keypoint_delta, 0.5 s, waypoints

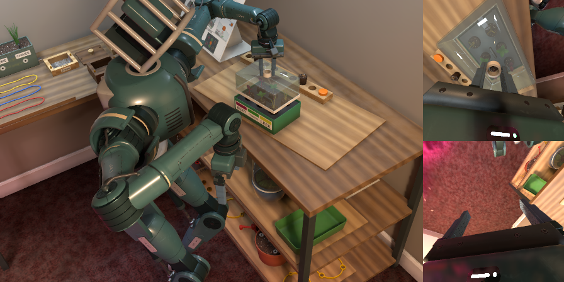R -20 890 823, 0 100 0, 31 0 95, 110. L 131 984 1440, 0 100 0, -100 0 6, 31. Base. Camera 1191, -5 67 74, 100 7 0

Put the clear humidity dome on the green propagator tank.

R500500500 L500532500505501500496501500 B500500500
